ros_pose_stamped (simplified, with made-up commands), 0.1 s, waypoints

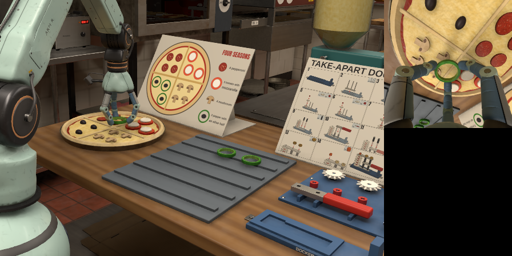R 458 235 62, 1 0 -100, 99 11 1, 47, tips 0 -32 146, 27 15 146, -27 15 146. Base. Camera -391 -812 500, 71 62 -33, 67 -74 3
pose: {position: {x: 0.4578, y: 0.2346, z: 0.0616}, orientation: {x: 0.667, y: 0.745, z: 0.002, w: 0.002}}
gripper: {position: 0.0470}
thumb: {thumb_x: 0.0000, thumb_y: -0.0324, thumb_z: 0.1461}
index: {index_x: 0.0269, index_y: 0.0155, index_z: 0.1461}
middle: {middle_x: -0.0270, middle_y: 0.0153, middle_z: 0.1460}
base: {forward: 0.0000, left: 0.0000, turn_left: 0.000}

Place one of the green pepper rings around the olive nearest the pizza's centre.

pose: {position: {x: 0.4477, y: 0.2619, z: 0.0612}, orientation: {x: 0.680, y: 0.734, z: 0.006, w: 0.002}}
gripper: {position: 0.0327}
thumb: {thumb_x: 0.0000, thumb_y: -0.0245, thumb_z: 0.1438}
index: {index_x: 0.0161, index_y: 0.0091, index_z: 0.1425}
middle: {middle_x: -0.0161, middle_y: 0.0091, middle_z: 0.1424}
base: {forward: 0.0001, left: -0.0005, turn_left: 0.000}
